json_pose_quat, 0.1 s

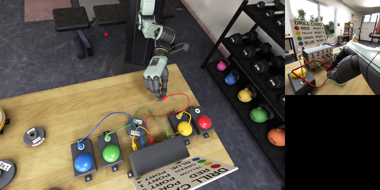R 673 140 110, 57 35 -74, 76 -57 32, 0, tips 20 43 149, 21 70 150, 9 54 76, -13 52 68. Base. Camera 1031 34 679, -52 4 -85, -12 99 12
{"arm": {"position": [0.673, 0.140, 0.110], "rotation": [0.010, -0.811, -0.461, -0.359], "gripper": 0.000, "thumb": [0.020, 0.043, 0.149], "index": [0.021, 0.070, 0.150], "middle": [0.009, 0.054, 0.076], "ring": [-0.013, 0.052, 0.068]}, "base": [0.000, 0.000, 0.000]}

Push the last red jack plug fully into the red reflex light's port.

{"arm": {"position": [0.669, 0.191, 0.113], "rotation": [0.037, -0.823, -0.398, -0.403], "thumb": [0.022, 0.055, 0.145], "index": [0.023, 0.058, 0.146], "middle": [0.008, 0.054, 0.076]}}
